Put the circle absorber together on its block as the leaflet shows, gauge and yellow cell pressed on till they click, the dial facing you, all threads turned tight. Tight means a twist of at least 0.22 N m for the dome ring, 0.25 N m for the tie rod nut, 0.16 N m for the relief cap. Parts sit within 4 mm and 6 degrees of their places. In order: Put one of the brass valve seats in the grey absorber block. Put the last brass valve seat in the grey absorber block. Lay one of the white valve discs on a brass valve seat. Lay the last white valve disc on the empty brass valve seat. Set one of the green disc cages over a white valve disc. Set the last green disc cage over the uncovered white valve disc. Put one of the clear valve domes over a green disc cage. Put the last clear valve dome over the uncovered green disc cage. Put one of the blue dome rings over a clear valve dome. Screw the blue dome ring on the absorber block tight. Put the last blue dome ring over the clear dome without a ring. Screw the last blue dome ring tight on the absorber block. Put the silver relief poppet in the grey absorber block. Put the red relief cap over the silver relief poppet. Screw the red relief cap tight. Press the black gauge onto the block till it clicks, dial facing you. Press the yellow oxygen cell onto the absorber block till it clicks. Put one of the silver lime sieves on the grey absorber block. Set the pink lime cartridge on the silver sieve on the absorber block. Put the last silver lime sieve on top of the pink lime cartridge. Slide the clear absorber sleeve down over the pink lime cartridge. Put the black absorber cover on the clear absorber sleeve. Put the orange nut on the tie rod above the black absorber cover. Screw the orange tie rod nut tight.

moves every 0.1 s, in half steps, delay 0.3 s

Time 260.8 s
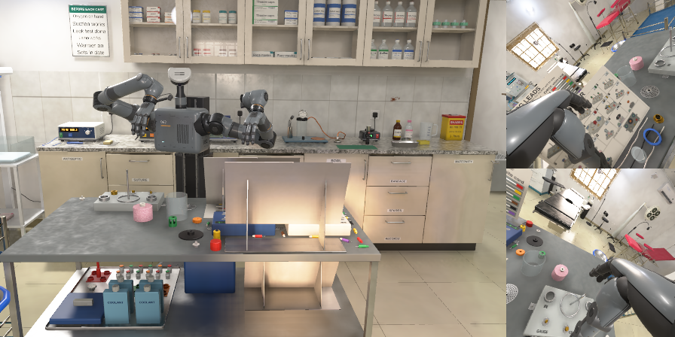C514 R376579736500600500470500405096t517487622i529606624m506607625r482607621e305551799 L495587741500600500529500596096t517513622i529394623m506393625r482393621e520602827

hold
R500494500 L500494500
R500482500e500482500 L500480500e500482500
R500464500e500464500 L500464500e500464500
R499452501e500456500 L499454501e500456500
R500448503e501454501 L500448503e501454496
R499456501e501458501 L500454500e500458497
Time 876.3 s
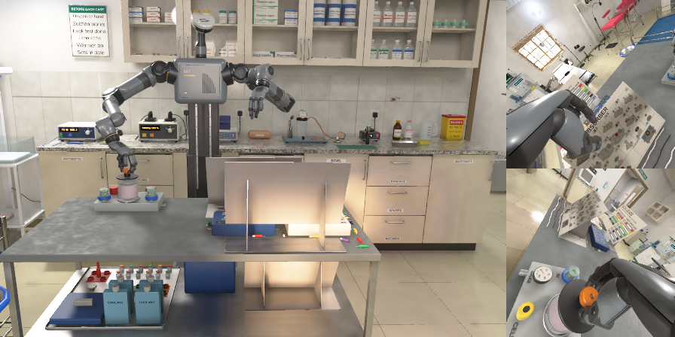C514 R354621716498600499592501460034t517522624i526573624m506571625r487540566e315547808 L502558733501600499526500597012t517473623i525434625m506456575r487460567e543551829

R501498501500518500500t501512497i500494499m500492498r500500497
R500500500501552499500t501509499i500496500m500495499
R501500501500580500500r500500497e471504556
R500500503500586500500t502510498r500500497e484524563
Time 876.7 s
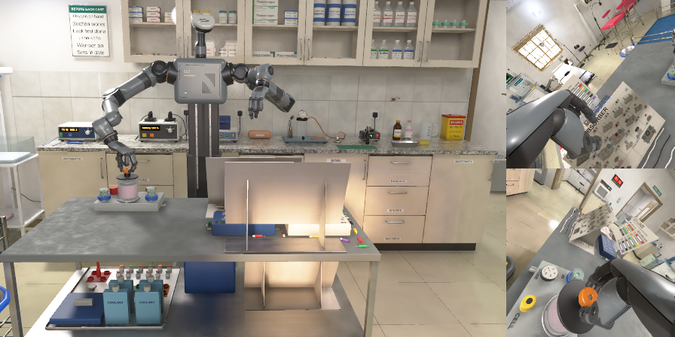C514 R355620716499600500594500466030t516524623i526572624m506570624r487540565e317547805 L502558733501600499526500597012t517473623i525434625m506456575r487460567e543551829

R501500501499584499500t502511497i500496499m500495498
R503500500499588499500i500495499m500494498r500500497e516554554
R503500500499590499500t502512497i499493499m500492498
R503498500499594501500r500501497
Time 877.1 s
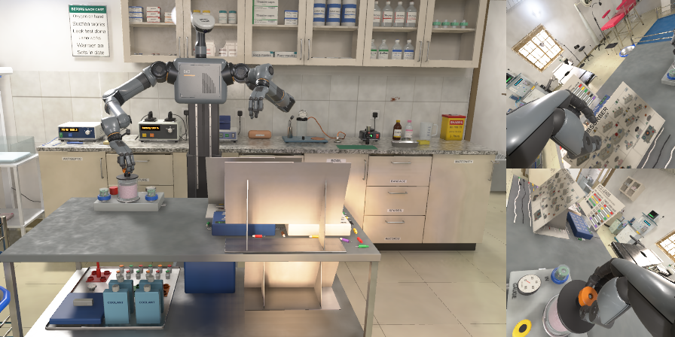C514 R354620716499600501557501418029t516525623i526572625m506570624r487540561e314551817 L502558733501600499526500597012t517473623i525434625m506456575r487460567e543551829

R503498500499598501500
R501500499499598501500
R501500499500596500500r500501499
R501498499501598501500
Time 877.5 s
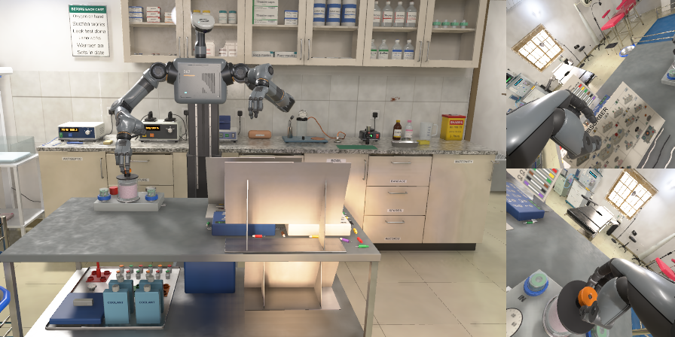C514 R355620716500600500490500401029t516525623i526571625m506569624r487541558e325567825 L502558733501600499526500597012t517473623i525434625m506456575r487460567e543551829

R500498497501598501500e584528449
R500500497501598501500
R500498497501598501500
R500498497501598501500
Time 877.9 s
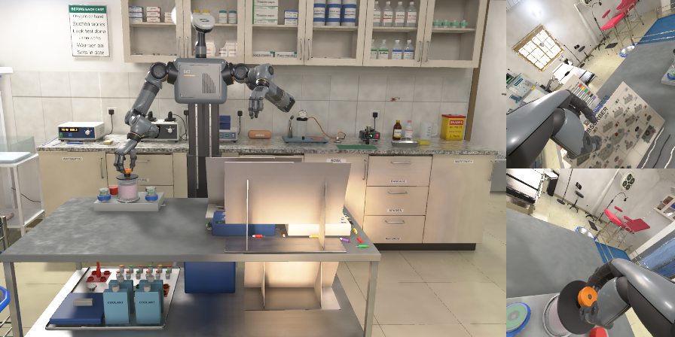C514 R355620716501600500426500433029t517524623i526570625m506568624r487542557e343577818 L502558733501600499526500597012t517473623i525434625m506456575r487460567e543551829

R500500497501596501500e569476425
R501500499501568501500
R501498499501528501500
hold
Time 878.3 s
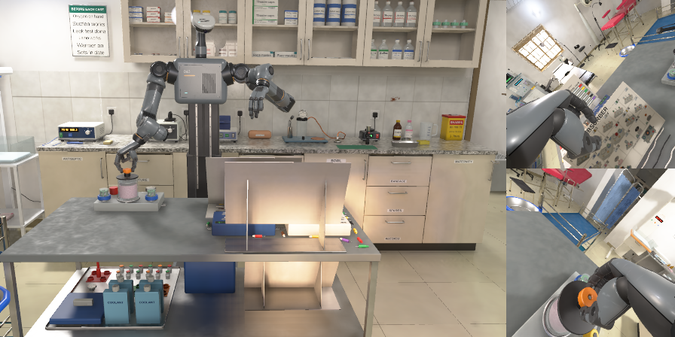C514 R355620716500600500400500492029t516524623i526570625m506568624r487542557e357577808 L503558733501600499526500597012t517473623i525434625m506456575r487460567e543551829

hold
R499498499500498500500t502513498i500496499m500495499r500501499
R499498499500494500500t501506499i500498499m500498499r500501500
R499500499500494500500t500499500i500501500m500501500r500499500
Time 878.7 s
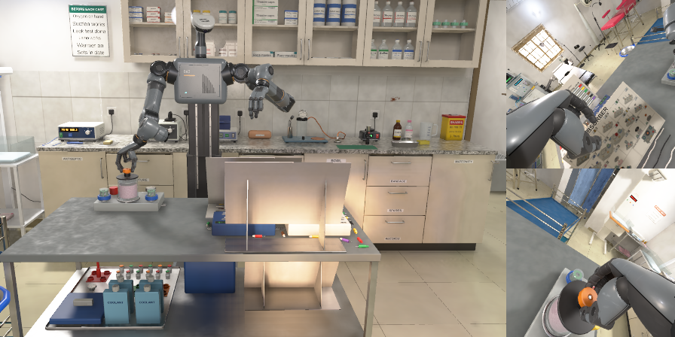C514 R355620716500600500401500513029t516524623i526570625m506568624r487542557e363574801 L502558733501600499526500597012t517473623i525434625m506456575r487460567e543551829

R499500499500494500500r500499501
R499500499500492500500t500498500i500501500m500502500
R500500500500486500500t500498500i500502500m500502500
R500500500500456500500t500496500i500504500m500504500
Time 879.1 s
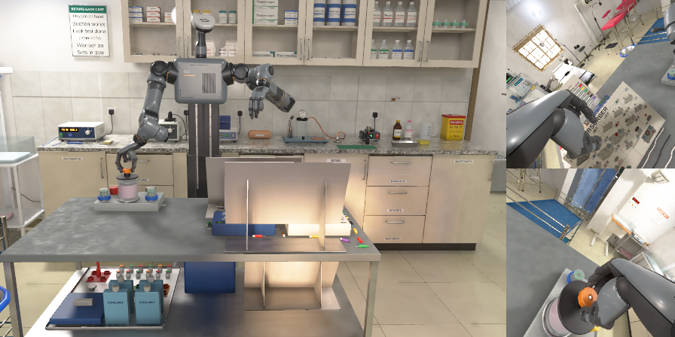C514 R355620716499600500400500509032t516522623i526571625m506570625r487542557e362575802 L503558733501600499526500597012t517473623i525434625m506456575r487460567e543551829

R499500501500422500500t500495500i500505500m500507500r500499504e431514556
R499500504500406500500t501496500m500507500r500499505
R499500504500402500500m500504500r500499505
R500500503500402500500m500501500r500499505e412484558
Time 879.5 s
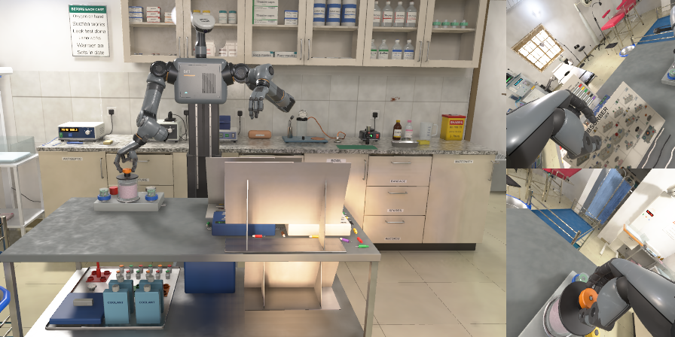C514 R355620715499600500401499484038t516519623i526574625m506573625r487542557e358576805 L503558732501600499526500597012t517473623i525434625m506456575r487460567e543551829

R499500501499402499500m500499500r500499504
R499500501500404497500r500500503
R500500500501404499500
R499500499499402499500e419434506
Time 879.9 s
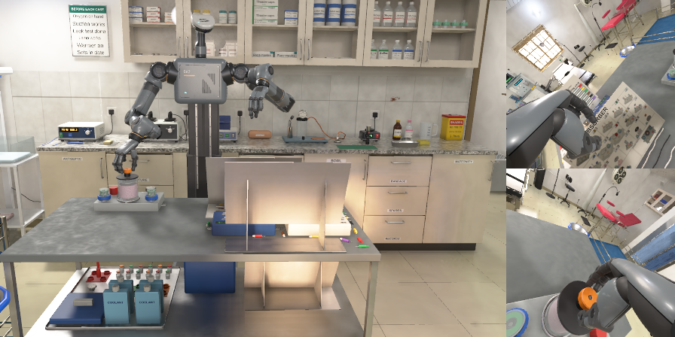C514 R355620716499600500446499416045t517516623i526577625m506578625r487540565e335574821 L502558733501600499526500597012t517473623i525434625m506456575r487460567e543551829

R497498500499404499500
R497496500500410497500
R496498499500414497500t500501500i500499500m500499500
R494498497500416497500t500505500i500495500m500495500
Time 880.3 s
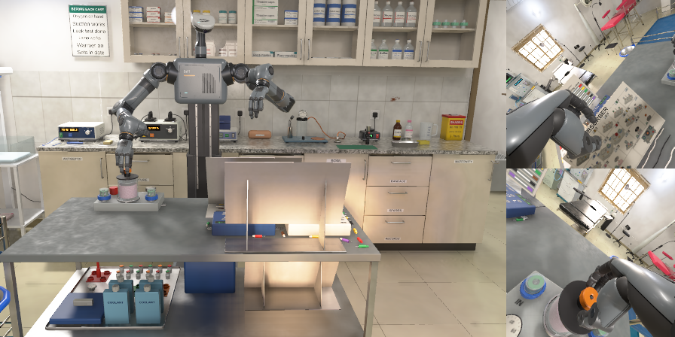C514 R355621716498600500518500402045t517516623i526577625m506577625r487540566e318560823 L502558733501600499526500597012t517473623i525434625m506456575r487460567e543551829

R496498496501418499500m500495500e499460448
R499496496501418499500t500504500i500495500m500495500
R501496499501410499500t500504500i500501500m500495500
R501496499500420497500i500501500m500499500
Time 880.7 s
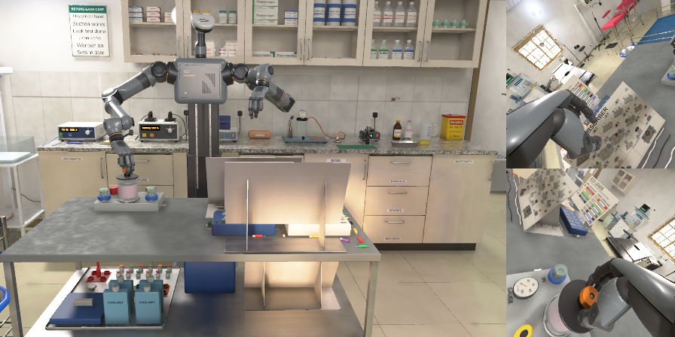C514 R354621716498600500573501432038t517520623i526574625m506574625r487540566e313547813 L502558733501600499526500597012t517473623i525434625m506456575r487460567e543551829

R501496499500460497500t500504500
R500498500501494499500t500501500i500498500m500498500
R500498500501506501500t500507499i500496500m500496499r500500499
R501498501501520501500t501511498i499494499m500493498r500500497
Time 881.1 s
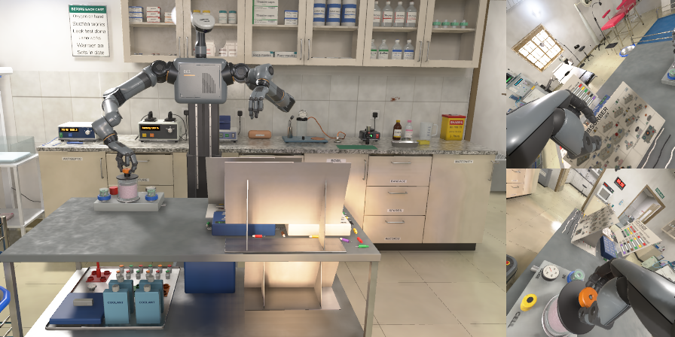C514 R355620716500600499597500477035t517522624i526574625m506571625r487540566e319547802 L502558732501600499526500597012t517473623i525434625m506456575r487460567e543551829

R499500501500554500500t501513497i500494499
R500500500500582500500t502513497i500494499m500492498r500500497
R500500503500588500500t501512497r500500497e477516562
R501500501499584499500t501513497e494536562
